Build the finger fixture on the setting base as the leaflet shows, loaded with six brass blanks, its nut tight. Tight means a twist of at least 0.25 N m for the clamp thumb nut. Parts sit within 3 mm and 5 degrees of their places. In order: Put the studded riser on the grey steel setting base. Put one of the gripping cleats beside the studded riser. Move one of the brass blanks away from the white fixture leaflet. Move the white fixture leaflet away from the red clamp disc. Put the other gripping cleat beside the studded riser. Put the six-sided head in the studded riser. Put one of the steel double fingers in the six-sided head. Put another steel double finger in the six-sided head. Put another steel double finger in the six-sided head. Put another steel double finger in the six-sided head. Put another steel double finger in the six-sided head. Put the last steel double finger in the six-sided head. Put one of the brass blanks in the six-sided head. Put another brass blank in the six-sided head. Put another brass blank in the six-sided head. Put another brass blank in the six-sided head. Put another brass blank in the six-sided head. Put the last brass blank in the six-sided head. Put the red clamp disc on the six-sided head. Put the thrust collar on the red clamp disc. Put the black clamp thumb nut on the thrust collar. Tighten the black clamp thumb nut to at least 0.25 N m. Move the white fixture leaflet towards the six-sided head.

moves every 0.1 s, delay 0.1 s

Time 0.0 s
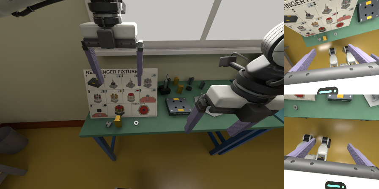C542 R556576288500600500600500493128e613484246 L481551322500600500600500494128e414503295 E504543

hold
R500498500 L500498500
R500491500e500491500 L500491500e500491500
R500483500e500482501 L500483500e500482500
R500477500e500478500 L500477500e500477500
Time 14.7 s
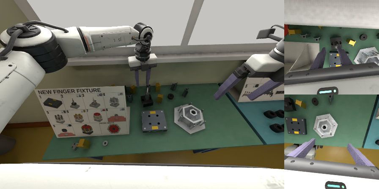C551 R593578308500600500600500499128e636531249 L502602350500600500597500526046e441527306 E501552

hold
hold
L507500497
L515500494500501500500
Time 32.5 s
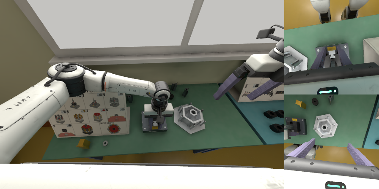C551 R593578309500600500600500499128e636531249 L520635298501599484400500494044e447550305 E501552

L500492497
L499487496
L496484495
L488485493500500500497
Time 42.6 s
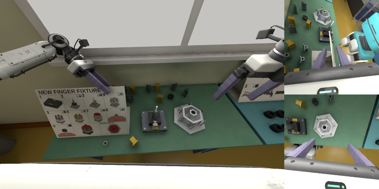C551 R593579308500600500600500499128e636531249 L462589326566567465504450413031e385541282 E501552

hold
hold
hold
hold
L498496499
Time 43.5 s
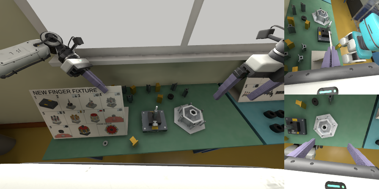C551 R593579308500600500600500499128e636531249 L456585321567565464505449414003e380539277 E501552

L465492467497500501500
L465494466
L465496466
L464498465
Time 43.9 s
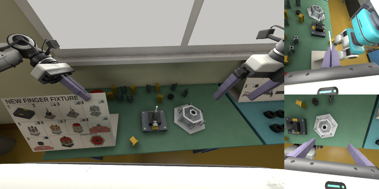C551 R593579308500600500600500499128e636531249 L441582306567565464505447415003e370538260 E501552

L465500466500500501500
L469503470501500501500
L474505477502500501500
L484509486
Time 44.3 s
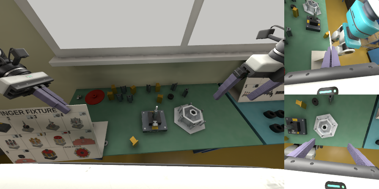C551 R593578308500600500600500499128e636531249 L428583294568566466505450413003e365536243 E501552

L493512494
L498512498
L499510500499500502500
L499506500
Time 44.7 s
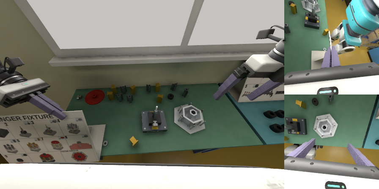C551 R593579308500600500600500499128e636531249 L426588292567566466505450414003e364536242 E501552

hold
hold
L500500500501500500531
hold
hold
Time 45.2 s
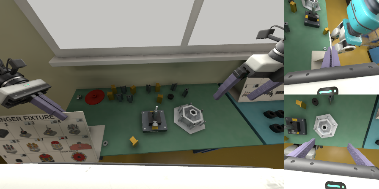C551 R593579308500600500600500499128e636531249 L425589292566567466505450413003e364536242 E501552

hold
hold
hold
hold
L495495503
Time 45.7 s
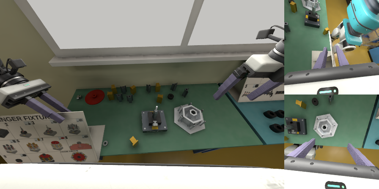C551 R593579308500600500600500499128e636531249 L425589292566567466506451413034e364536242 E501552

L490489505
L485484508
L481482510
L481481510
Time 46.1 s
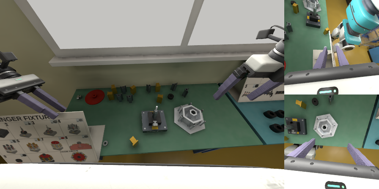C551 R593579308500600500600500499128e636531249 L419583295567567466506451413034e364536243 E501552

L483483509
L491493509501500504500
L500504511504500509500
L507513516508500516500
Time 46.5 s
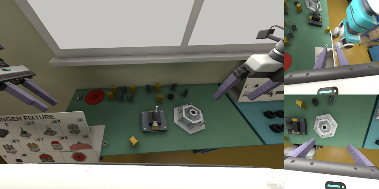C551 R593579308500600500600500499128e636531249 L415579300562572468509453412034e365535246 E501552

L510519522511500522500
Re499500500 L511522528514500527500e505494518
L510521532516500530500
L509518531515500528500
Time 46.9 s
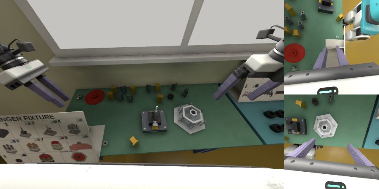C551 R593578308500600500600500499128e636531249 L419588311529595485522478405034e367533254 E501552

L508516527513500524500
L505511520510500517500
L503506512506500511500
L501503505503500505500
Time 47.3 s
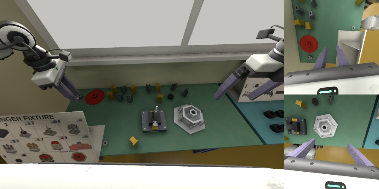C551 R593578308500600500600500499128e636531249 L422593320501600499526499403034e372533264 E501552

hold
L500500500
L500500500500500500500
B500500499
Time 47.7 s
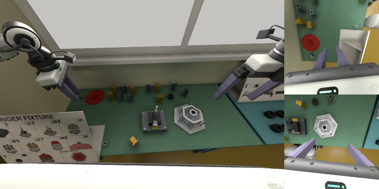C551 R593578308500600500600500499128e636531249 L422593321500600501526500403034e372533265 E501552

B500500489
B500500472
R501500499 L501499500 B500500459
L502499501 B500500456
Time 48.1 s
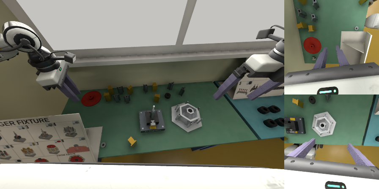C551 R593578308500600500600500499128e636531249 L422593321500600500526500403034e372533265 E501552

B500500466
B500500483
R499500501 L498501499
R499500501
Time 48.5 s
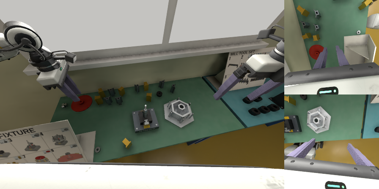C551 R593578308500600500600500499128e636531249 L422593321500600500526500403034e372533265 E501552

hold
hold
L494504501500500500518
L486510502501500499500
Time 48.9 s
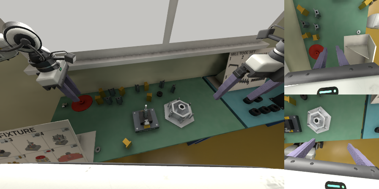C551 R593578308500600500600500499128e635531249 L421594321500600500526500403034e372533264 E501552

L476518505502499498500
L466526507503499497500
L458532508504499497500
L453535508504499496500
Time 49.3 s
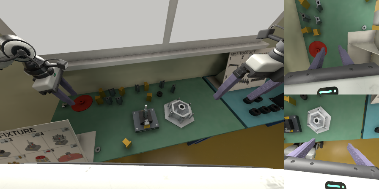C551 R593578308500600500600500499128e636531249 L407605324504600504527503404052e368536255 E501552

L450536509504499496500
L450537510504499496500
L450537511504499497500
L450535511504498497500
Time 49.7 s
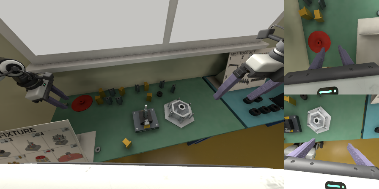C551 R593578308500600500600500499128e636531249 L385621328510599509529506404052e366539249 E501552

L451532513503498496500
L453527516501498496500
L459518519499499498500e512510530
L467510520497499499500e517510538
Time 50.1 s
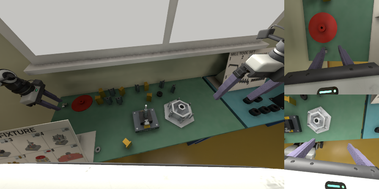C551 R593578308500600500600500499128e636531249 L364633334516598510531505405052e369543257 E501552

L475504519496499499500
L483502515497499500500
L491500510498499501500
L497499505
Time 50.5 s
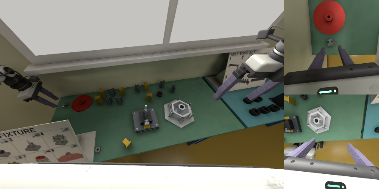C551 R593579308500600500600500499128e636531249 L356635340517598506533500405052e377548272 E501552

hold
hold
L502507501500499500500
L504515501500498500500
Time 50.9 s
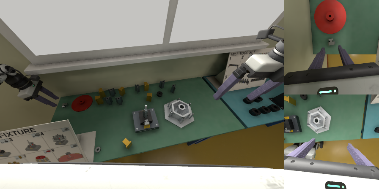C551 R593579308500600500600500499128e636531249 L356636341516598506533500406052e378548273 E501552

L506523501500498500500
L506526502
L504524502
L503518501500499500460
